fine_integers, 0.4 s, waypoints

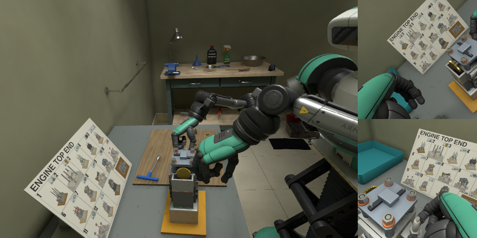R 586 14 202, -11 46 -88, 98 22 0, 3, tips 15 34 124, 16 60 125, 6 44 72, -10 40 64, -21 39 57. L 509 248 314, -2 0 -100, -99 17 2, 24, tips 15 -28 124, 24 -66 125, 6 -67 125, -10 -40 66, -21 -39 59. Base. Camera 562 617 646, 6 -89 -44, -100 -5 -4
58551,1368,20200,-17023,-21285,-4200,288,1523,3404,12359,1562,6024,12466,635,4359,7186,-1009,3993,6381,-2113,3948,5730,50890,24789,31373,20148,-23917,-253,2364,1476,-2756,12406,2391,-6583,12502,596,-6658,12476,-984,-4038,6615,-2108,-3924,5934,0,0,0

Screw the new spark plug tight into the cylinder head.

58246,1424,20155,-24660,-13954,-6148,0,1765,5746,11440,1987,3653,11470,640,4368,6708,-1002,4003,5914,-2109,3961,5455,50846,24789,31400,20155,-23923,-251,2383,1498,-2737,12385,2393,-6578,12503,593,-6653,12479,-989,-4055,6621,-2079,-3923,5933,2,-7,-3
